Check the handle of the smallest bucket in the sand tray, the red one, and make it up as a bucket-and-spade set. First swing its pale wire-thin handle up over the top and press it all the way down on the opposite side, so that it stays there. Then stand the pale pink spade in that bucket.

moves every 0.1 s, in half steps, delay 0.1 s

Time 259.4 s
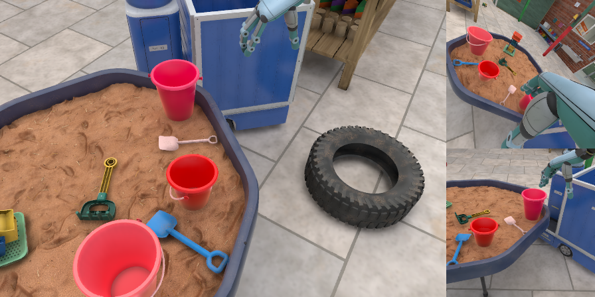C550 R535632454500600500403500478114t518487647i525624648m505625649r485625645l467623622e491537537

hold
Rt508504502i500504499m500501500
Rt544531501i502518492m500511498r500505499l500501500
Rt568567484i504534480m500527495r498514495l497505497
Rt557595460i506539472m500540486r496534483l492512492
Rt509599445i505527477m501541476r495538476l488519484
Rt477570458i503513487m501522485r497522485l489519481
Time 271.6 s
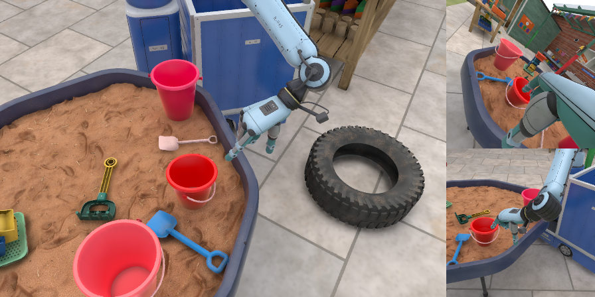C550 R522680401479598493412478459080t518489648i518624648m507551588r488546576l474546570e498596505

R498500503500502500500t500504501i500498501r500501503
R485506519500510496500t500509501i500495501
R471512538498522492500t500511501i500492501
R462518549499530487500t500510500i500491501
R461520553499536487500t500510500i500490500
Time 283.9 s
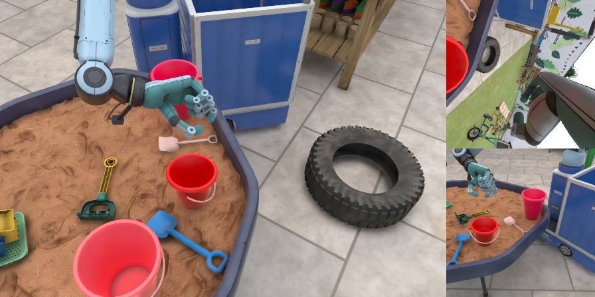C550 R494648387575536444558504581014t521534628i520578630m507552588r489548579l475546571e431572489

R502540497
hold
hold
R500500500
hold
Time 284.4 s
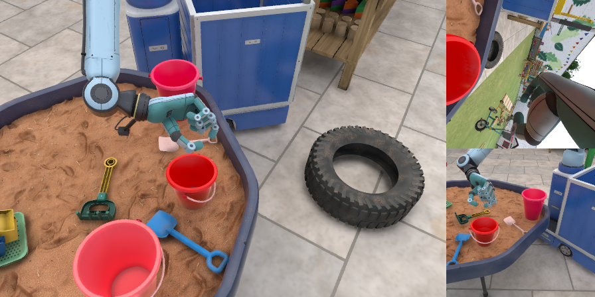C550 R494655386572536441562504578014t521534628i520578630m507552588r489548579l475546571e431574489

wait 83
R500502504t500499500i500501500
R498512525502492508500t499496500i499504500
R498526551504482519500t499495500i499504500
R498544574506470532500
R494558587505462541500i500501500
R492568590506458546500
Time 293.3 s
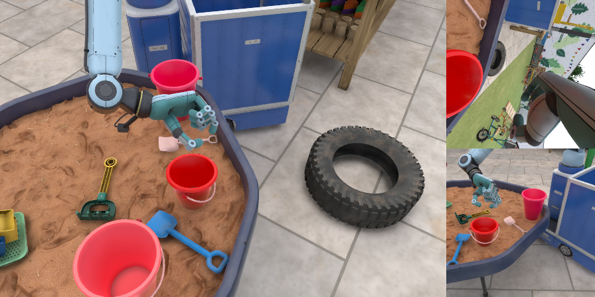C550 R494660396573546450552510585021t520529628i520582630m507552588r489548579l475546571e433570490

R493572588507454549500
R496572585508452550500
R495570582507452552500
R494570579507452552500
R495572578504452553500
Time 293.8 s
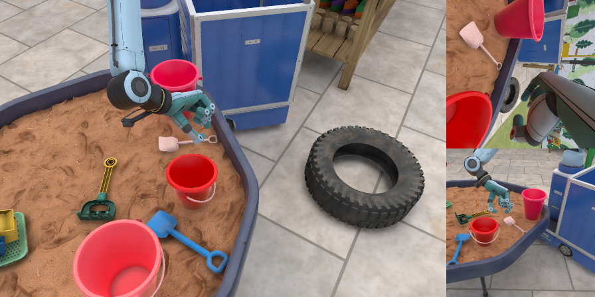C550 R492677416564573477514519597021t520529628i520583630m507552588r489548579l475546571e443570492

R495574578504452553500
R497574579504452553500
R494578579504452553500
R496582581503452552500
R494584579502454549500
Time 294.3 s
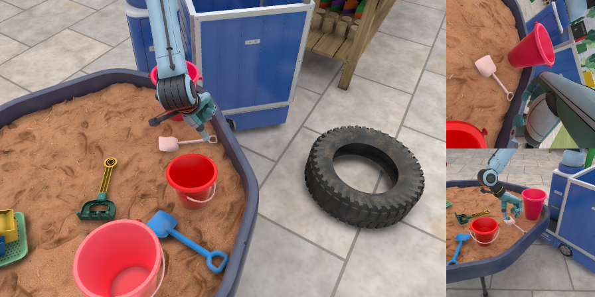C550 R489695434537593497471514595021t520529628i520583630m507552588r489548579l475546571e458573494

R495580575500458545500
R495574561500466538500
R496564547501476529500
R500540526500486519500
R501520513
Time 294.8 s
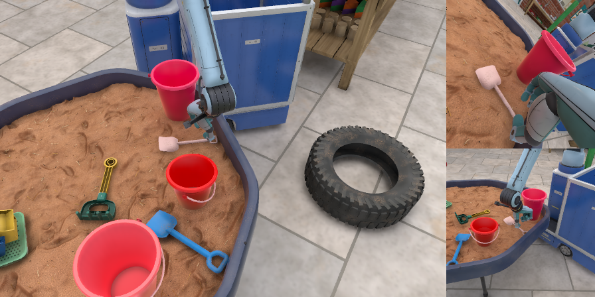C550 R486712448509600504445502583021t520529628i520583630m507552588r489548579l475546571e471580497

R501504503
hold
hold
R500522500500498500500t500502500i500498500
R502542501t501505500i501495500
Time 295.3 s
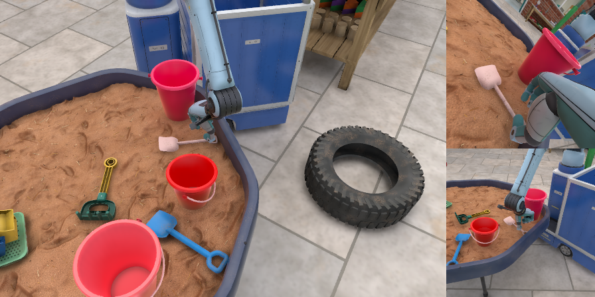C550 R486714449506600504443500582021t520529628i520582630m507552588r489548579l475546571e472581497

R502554501t500503499i500497499m500500499r499500499
R502548501t500500499i500499500m500499500r499500500
R500536500t500502500i500499500
R500526500t500501499i500497499m500500499r500500499l500500499
Rt500499500i500499500m500501500r501500500l501500500
